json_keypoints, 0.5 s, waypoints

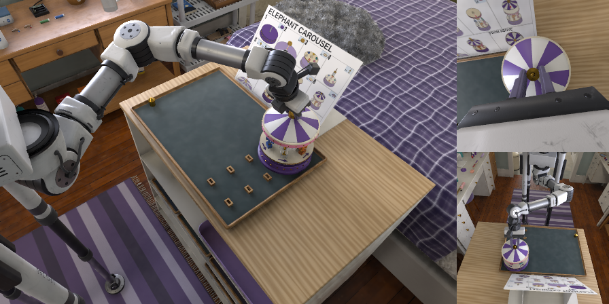R 865 -74 197, 43 8 -90, 18 -98 0, 25. Base. Camera 364 -550 858, 32 53 -79, 86 -51 0
{"arm": {"points": [813.6, -83.9, 304.6, 861.1, -52.1, 196.7, 869.3, -96.5, 196.7]}, "base": [0.0, 0.0, 0.000]}

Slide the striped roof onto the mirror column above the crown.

{"arm": {"points": [813.5, -83.8, 304.7, 859.1, -41.7, 196.8, 871.2, -106.7, 196.7]}, "base": [0.1, 0.2, 0.000]}
